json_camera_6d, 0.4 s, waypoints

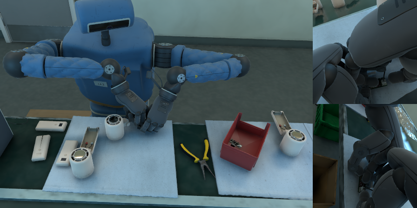R -71 69 921, -6 81 58, 83 36 -42, 5, tips 18 31 108, 25 61 109, 6 44 74, -13 40 66. L -42 87 920, -43 61 66, 14 -68 72, 4, tips 18 -31 108, 25 -57 109, 6 -45 63, -14 -43 57. Camera 1418, 2 -76 -65
{"right": {"position": [-0.071, 0.069, 0.921], "rotation": [0.551, -0.456, 0.699, 0.832, 0.358, -0.423], "gripper": 0.005, "thumb": [0.018, 0.031, 0.108], "index": [0.025, 0.061, 0.109], "middle": [0.006, 0.044, 0.074], "ring": [-0.013, 0.040, 0.066]}, "left": {"position": [-0.042, 0.087, 0.920], "rotation": [-0.891, -0.403, -0.207, 0.139, -0.678, 0.722], "gripper": 0.004, "thumb": [0.018, -0.031, 0.108], "index": [0.025, -0.057, 0.109], "middle": [0.006, -0.045, 0.063], "ring": [-0.014, -0.043, 0.057]}}

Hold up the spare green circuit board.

{"right": {"position": [-0.072, 0.067, 0.918], "rotation": [0.551, -0.456, 0.699, 0.832, 0.359, -0.423], "gripper": 0.006, "thumb": [0.017, 0.030, 0.108], "index": [0.025, 0.063, 0.109], "middle": [0.006, 0.044, 0.075], "ring": [-0.013, 0.040, 0.066]}, "left": {"position": [-0.043, 0.087, 0.920], "rotation": [-0.891, -0.403, -0.207, 0.139, -0.678, 0.722], "gripper": 0.000, "thumb": [0.019, -0.037, 0.105], "index": [0.025, -0.051, 0.105], "middle": [0.006, -0.045, 0.064], "ring": [-0.013, -0.043, 0.057]}}
